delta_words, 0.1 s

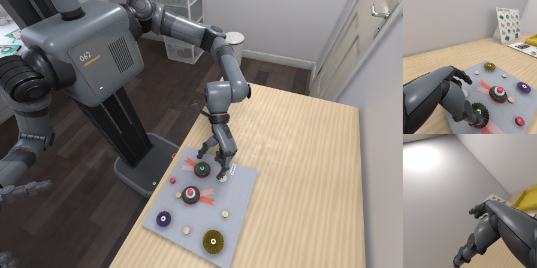R -316 316 73, 100 3 7, 7 -27 -96, 96, tips 17 -13 122, 29 106 124, 6 107 125, -18 107 121. L 4 536 268, -46 81 -37, -71 -8 70, 52, tips 17 1 124, 28 -91 125, 6 -44 75, -13 -40 67. Camera 602, -4 81 59, 100 5 0

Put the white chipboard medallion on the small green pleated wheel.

R right 0 L right 22 down 3 near 14 tipaway 3 cw 5 tipright 5 close 14t500489490i499511486m500500499r500500500
